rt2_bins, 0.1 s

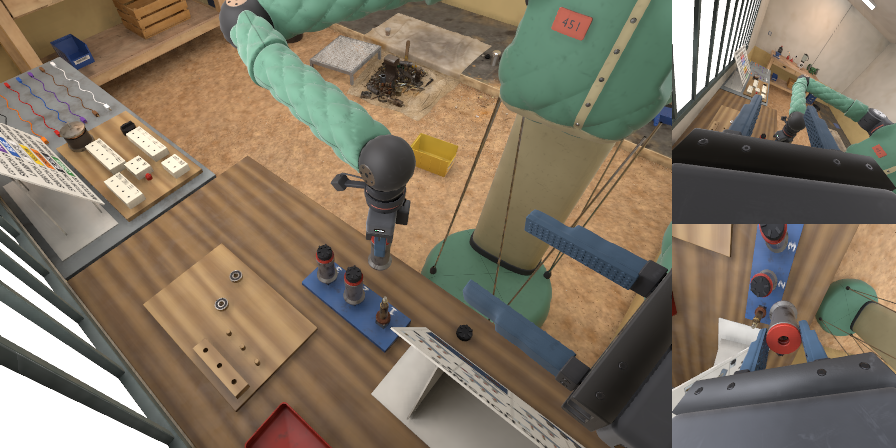R 630 -143 228, 0 0 -100, -89 -45 0, 41. L 838 93 638, -18 -98 -10, -95 15 26, 60. Base. Camera 1029 100 888, -45 -41 -79, -62 78 -5

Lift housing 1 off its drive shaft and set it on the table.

0 118 119 116 128 128 128 182 128 128 128 128 128 128 116 128 128 128
